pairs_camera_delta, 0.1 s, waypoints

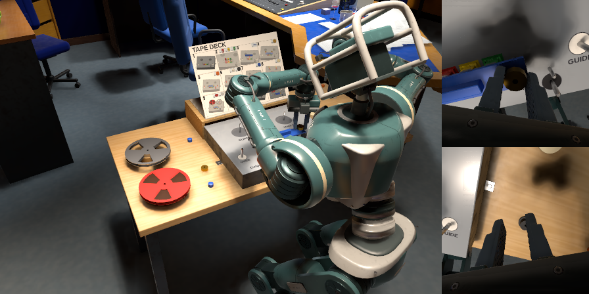R 459 -222 1418, 2 81 58, 57 -49 66, 26. L 302 -81 1301, 2 81 59, 100 2 -7, 27. Base. Camera 838, -2 -81 -59

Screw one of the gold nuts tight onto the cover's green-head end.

R: position x=-1 y=+0 z=-1 rotation rx=+0.0 ry=-0.7 rz=-0.5 | L: position x=-1 y=+0 z=+0 rotation rx=+0.9 ry=+38.8 rz=+28.4 grip=-26 | base forward=+0 left=+0 turn_left=+0.0
